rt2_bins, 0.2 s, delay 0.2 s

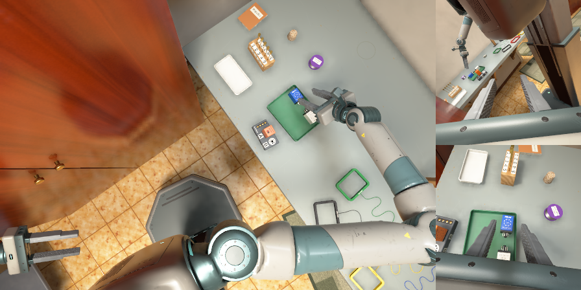R 331 -699 116, 57 8 -82, 15 -99 0, 53. L 228 201 271, -37 -86 -35, -77 49 -41, 53. Camera 242 -289 1091, 8 -3 -100, -44 -90 -1

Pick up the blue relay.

0 132 129 114 128 128 128 149 128 128 128 128 128 128 149
